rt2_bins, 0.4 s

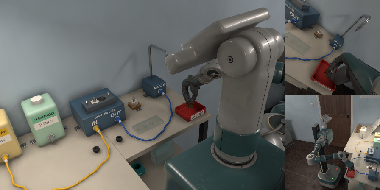R 509 -325 880, 0 0 -100, 100 0 0, 4, tips 15 37 124, 24 55 125, 6 57 125, -10 42 56, -22 42 51. Base. Camera -149 300 1491, 73 -43 -54, -55 -83 -7

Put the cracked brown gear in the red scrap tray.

0 131 128 105 128 128 128 255 128 128 128 128 128 128 128 128 128 128 128 128 128 128 128 128 128 128
